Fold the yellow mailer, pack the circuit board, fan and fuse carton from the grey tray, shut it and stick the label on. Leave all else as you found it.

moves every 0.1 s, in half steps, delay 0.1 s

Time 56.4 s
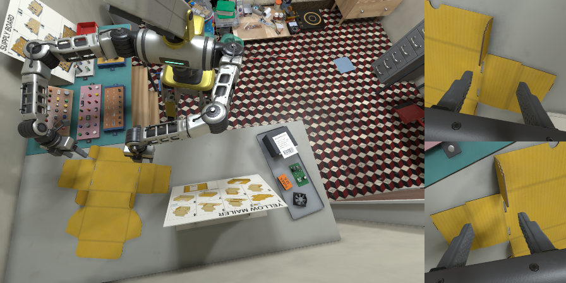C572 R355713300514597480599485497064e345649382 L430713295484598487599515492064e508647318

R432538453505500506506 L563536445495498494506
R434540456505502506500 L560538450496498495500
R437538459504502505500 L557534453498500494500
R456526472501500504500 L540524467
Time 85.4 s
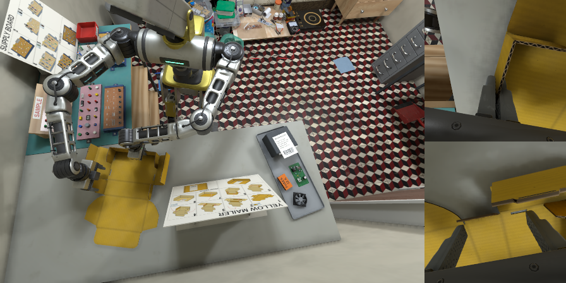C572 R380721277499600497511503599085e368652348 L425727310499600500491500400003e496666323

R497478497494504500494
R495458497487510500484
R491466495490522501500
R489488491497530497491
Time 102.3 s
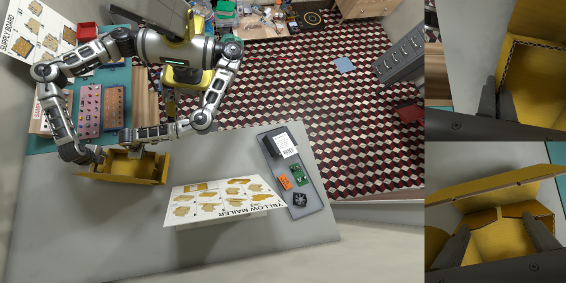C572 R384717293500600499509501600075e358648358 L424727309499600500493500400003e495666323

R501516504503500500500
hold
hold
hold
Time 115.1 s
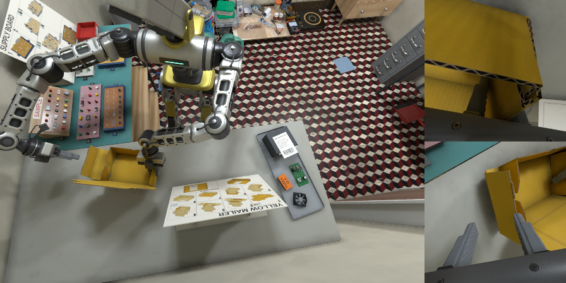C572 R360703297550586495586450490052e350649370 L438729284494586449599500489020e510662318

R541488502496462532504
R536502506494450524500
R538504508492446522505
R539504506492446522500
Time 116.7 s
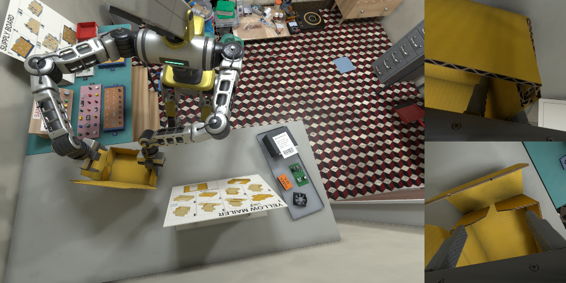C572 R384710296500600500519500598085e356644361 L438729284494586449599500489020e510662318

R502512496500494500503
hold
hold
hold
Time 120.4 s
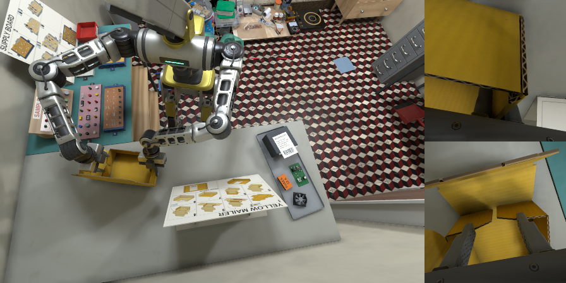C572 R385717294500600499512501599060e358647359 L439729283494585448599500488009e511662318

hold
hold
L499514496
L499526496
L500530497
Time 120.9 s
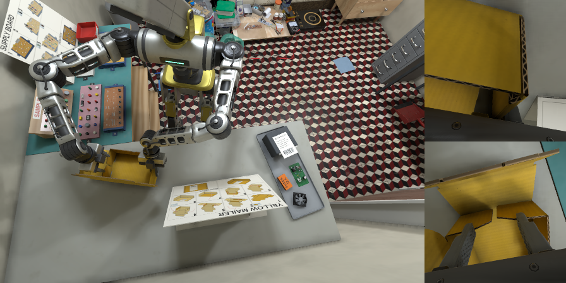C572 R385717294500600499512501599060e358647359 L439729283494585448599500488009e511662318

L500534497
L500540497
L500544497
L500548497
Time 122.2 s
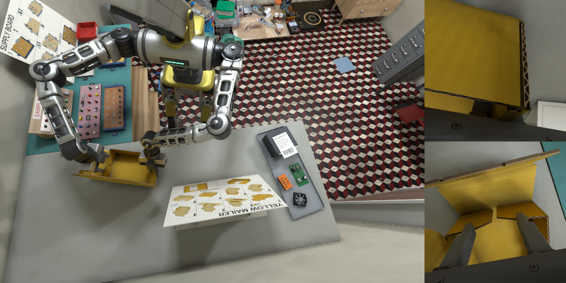C572 R385717294500600499512501599059e358647359 L439731283494585448599500488020e512664318

L493500501500500500500
L496500501
L497500500
Le497492500
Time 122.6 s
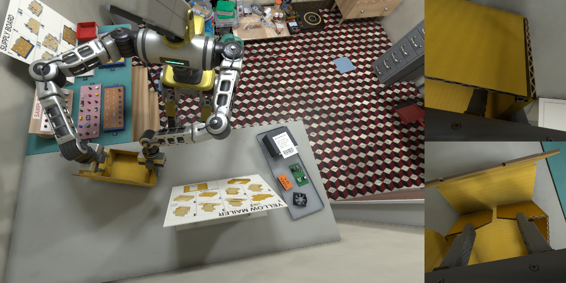C572 R385717294500600499512501599059e358647359 L439729283494585447599500489019e511663318

hold
hold
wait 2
L499504498
L497506497
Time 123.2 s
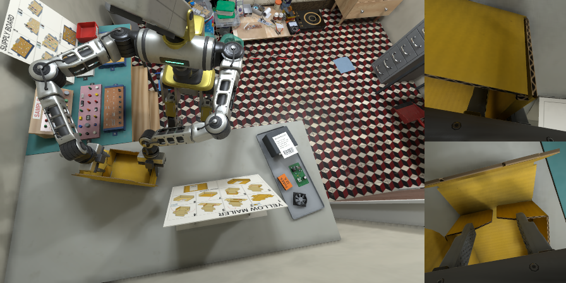C572 R385717294500600499512501599059e358647359 L438729283494585447599500488019e511662318

hold
hold
hold
R496476508 L501502492500502500500
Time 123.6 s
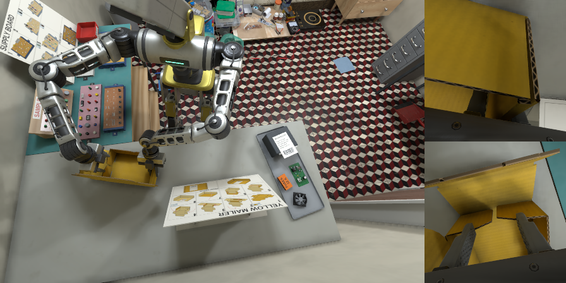C572 R385717294500600499512501599059e358647359 L438730283494585447599500488019e510663318

R497438513502504499500 L504502486500502500497
R497432513499526498500e491468518 L505502491
R496456514500550500500e493474516 L503502497500500500497
R493474514501560502500e493486514
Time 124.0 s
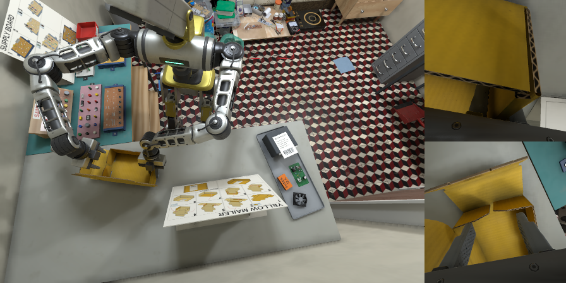C572 R384707297500600500525500597060e356643362 L439730281493585447599500488013e511663318

R492478512500562500500e493488514 L500506500500500500497
R492478512500562500500e495486512 L500506500
R489478512502564499497 L500508500500500500497
R475486505505562491500 L500510500
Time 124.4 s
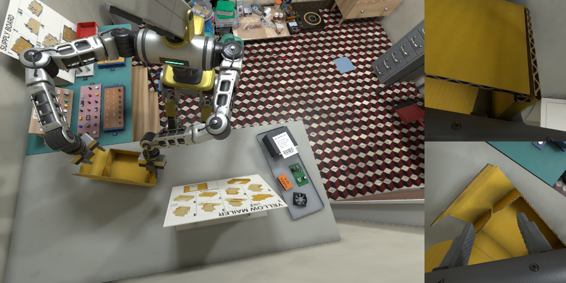C572 R382702300500600500566500575060e355640365 L439730281493585447599500488009e511663318

R462494498506558482500 L500512500
R452500496508558478500
R452498493508558475497
R454496492506556476500e490510513
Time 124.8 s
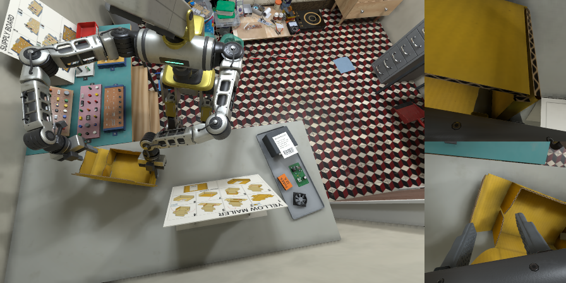C572 R374700300514599502591486539054e352641369 L439730281493585447599500488009e511663318

R453498490508556478500e493506511
R453498490508556478500e494510508
R452504493507552474500e492516509
R452526496502532459500
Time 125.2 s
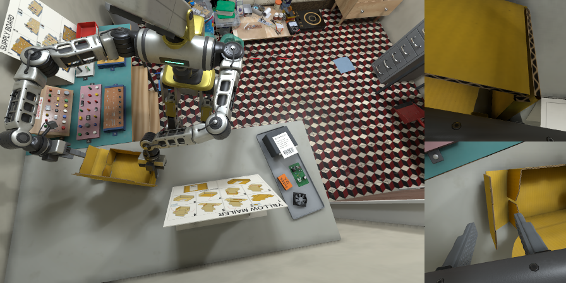C572 R364699298531595498595469498054e350643371 L439730281493585447599500488009e511663318

R454546502497510450497
R470538502495502465500
R490514501498500488500
hold
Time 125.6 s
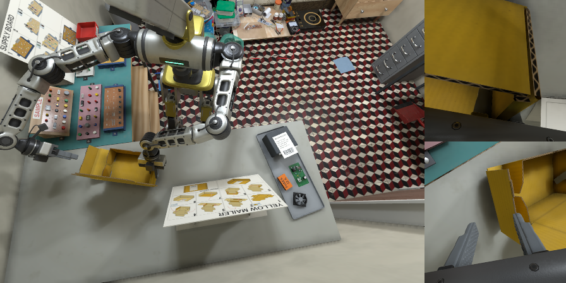C572 R356706298556583492582444489051e350652370 L439730281493585447599500488009e511663318

hold
R499502498
R499502498500500500500
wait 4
R500502497
hold
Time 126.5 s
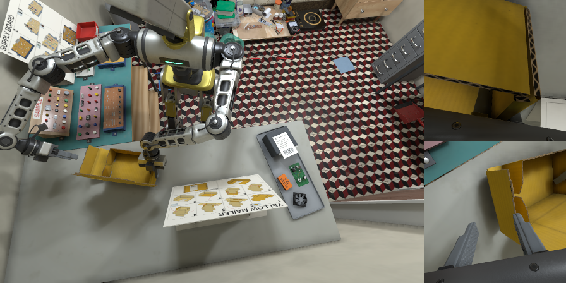C572 R356706298556583493582444490051e350652369 L439730281493585447599500488009e511663318

hold
R499502498
hold
R499508498
R503540500499500496500
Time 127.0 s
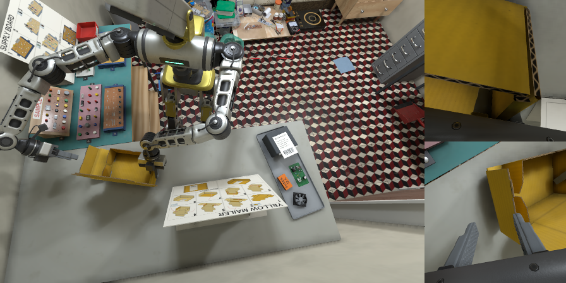C572 R357706298556583493582444490051e351652369 L439730281493585447599500488009e511663318

R508570501499500493500
R527564498499502490500
R547536494498500488500
R556520492498500488500e498508501
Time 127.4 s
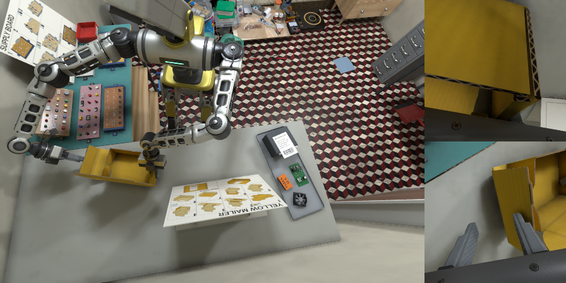C572 R361717298560579492579439490051e351658368 L439730281493585447599500487009e511663318

R558516491497500487500e500506503
R558516491498500486500e502512499
R556512492498500486500e502512499
R546498493
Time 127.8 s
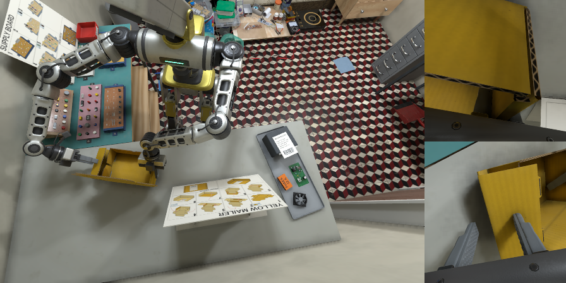C572 R373720296568573491572431491051e351660369 L439730281493585447599500488009e511663318

R535480495500500500500
R530476496502500506500
R533482496502500509500
R535488495502500514500
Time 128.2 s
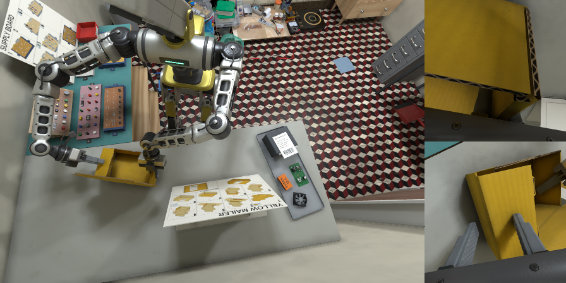C572 R381716295568573491573432491051e350659370 L439730281493585447599500488009e511663318

R532494494502500522500
R529500494504500530500
R522506495505500535500e511466483
R515512496505500535500e515466480
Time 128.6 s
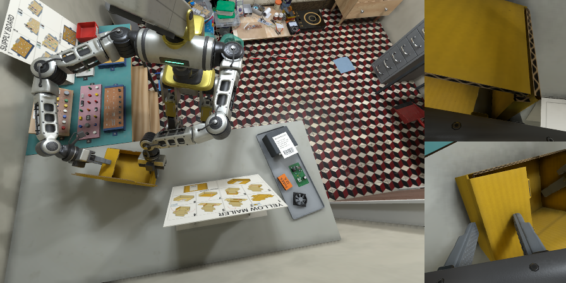C572 R388715295553584493584446489051e351654369 L439730281493585447599500488009e511663318

R509516498505500537497
R504518499505500537500
R499518498504500536496
R496520495494500534500
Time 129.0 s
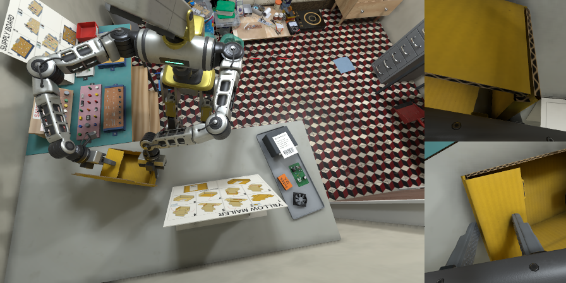C572 R389718294528596496595472487045e354648364 L439730281493585447599500488009e511663318

R496522493484500531497
R495522491480502529500
R494522490478504526495
R491520486473504520496
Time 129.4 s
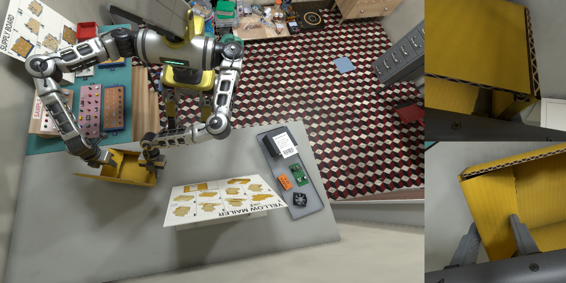C572 R388722293505599485599494488038e356644362 L439730281493585447599500488009e511663318

R490520485468502514495e484514518
R484518484465502508500
R478516487465500505500
R481512487468500506495
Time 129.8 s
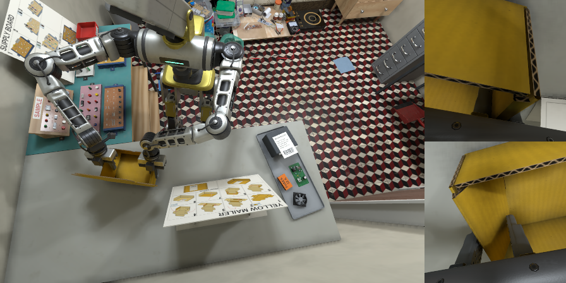C572 R387726290495592462599500487033e353646366 L439730281493585447599500488009e511663318

R483512489473502505500
R484512493484502503495
R489512496
R489512496500502503495
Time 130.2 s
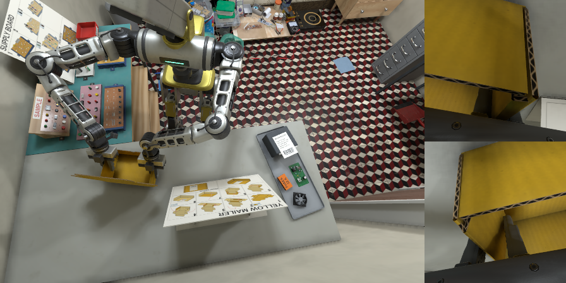C572 R385727289495585447599499488024e350649370 L438730281494585447599500488009e511663318

R490514498
R490514498503502503495 L503512500
hold
R493512498501500502495
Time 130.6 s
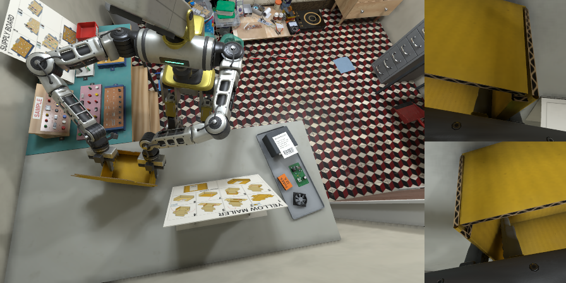C572 R385728289494585447599499487016e350650370 L438730281494585447599500488009e511663318

hold
R496512498501502502496
hold
R496510498501500502496
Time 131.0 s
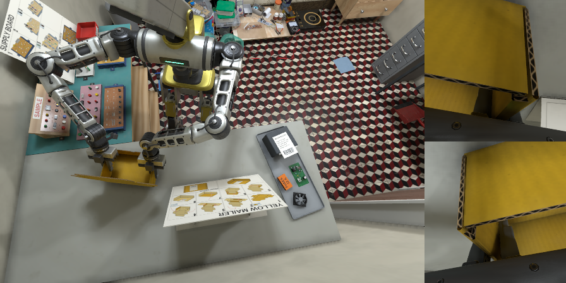C572 R384728289494584447599499487012e350650370 L438730281494585447599500488009e511663318

hold
hold
R499506498503502500497
R499500498503502500497
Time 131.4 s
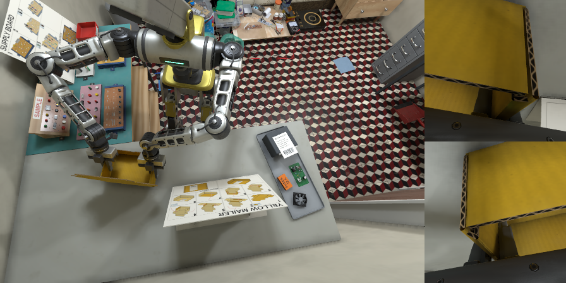C572 R384728289494584447599499488010e350650371 L438730281494585447599500488009e511663318

R499500498501502502497
hold
R500500497501502502497
hold
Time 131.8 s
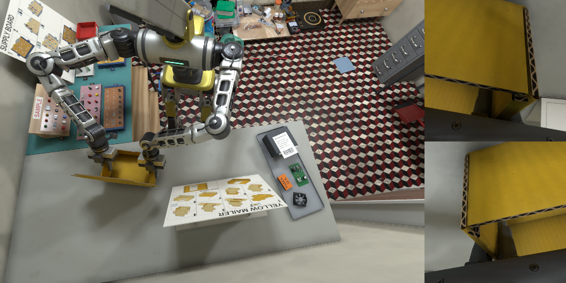C572 R384728289494585447599500488009e350650371 L438730281493585447599500488009e511663318

hold
R500520497
R500536497
R499542498
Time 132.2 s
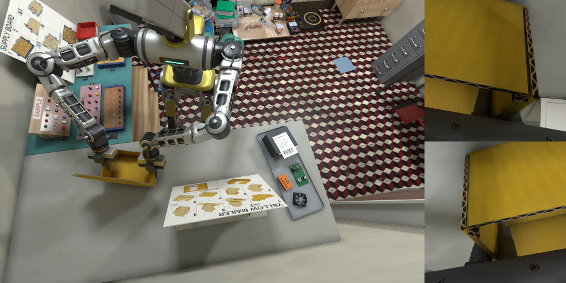C572 R384728289494584447599500488009e350650370 L439730281494585447599500488009e511663318

R499546498e502528493
R497550500504502499507
R497554500
R497554500
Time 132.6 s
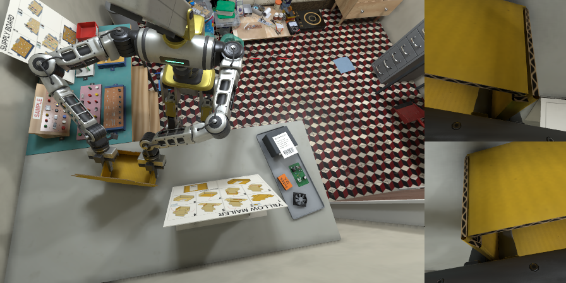C572 R384730289494584446599500488009e349652371 L439730281494585447599500488009e510663318

R497548500
R499546498500502500507
hold
hold
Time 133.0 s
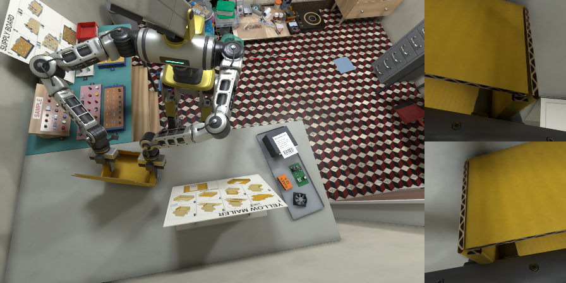C572 R384731289494585447599500488010e350653370 L439730281494585447599500488009e510663318

hold
R497520500500502500506 L498506501
R498498501500500500500 L498500501500500500500
R498486501 L498492501
